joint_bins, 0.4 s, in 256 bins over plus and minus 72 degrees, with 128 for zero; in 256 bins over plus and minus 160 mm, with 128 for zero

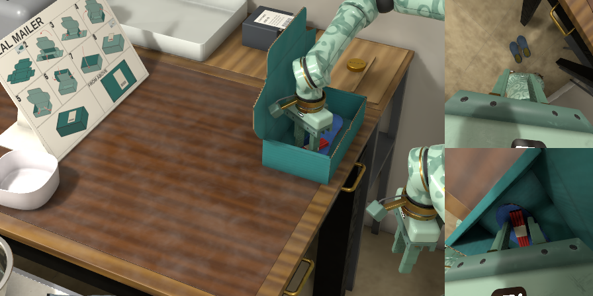R joints 88 59 -93 103 105 -91 47, 497 -317 32, 0 0 -100, 42 -91 0, 37. L joints 85 36 -78 121 113 -120 116, 447 119 116, 9 -1 -100, -12 -99 0, 38. Torso joints 213. Base. Camera 926 943 1101, -14 -76 -63, -98 19 -1

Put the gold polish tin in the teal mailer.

144 139 131 140 148 109 139 97 128 128 128 128 128 128 128 89 128 128 128 128
